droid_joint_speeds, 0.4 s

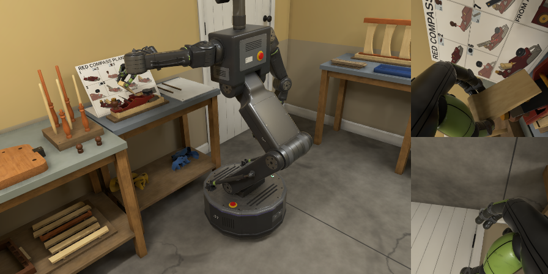R joints -11 26 -69 51 -69 -64 -11, 181 -361 435, 81 -59 4, 15 13 -98, 70, tips 15 5 124, 24 89 125, 6 90 126, -10 40 66, -22 39 60. L joints 102 75 -107 125 32 -91 43, 445 447 936, -1 70 -71, -99 -8 -6, 37, tips 15 -21 124, 24 -73 125, 7 -73 125, -10 -43 56, -22 -42 51. Torso joints 341. Base. Camera -1033 1173 1443, 67 -57 -48, -68 -73 -7

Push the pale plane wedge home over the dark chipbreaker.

[0.00, 0.00, 0.00, 0.00, 0.00, 0.00, 0.00, 0.28, 0.000, 0.000, 0.000, 0.000, 0.000, 0.000, 0.000, 0.000, 0.000, 0.000, 0.000, 0.000, 0.000, 0.000, 0.000, -0.09, 0.20, -0.04, -0.05, -0.18, 0.21, -0.07, 0.77, 0.000, 0.000, 0.000, 0.000, 0.000, 0.000, 0.000, 0.000, 0.000, 0.000, 0.000, 0.000, 0.000, 0.000, 0.000, 0.000, 0.000, 0.000, 0.000]
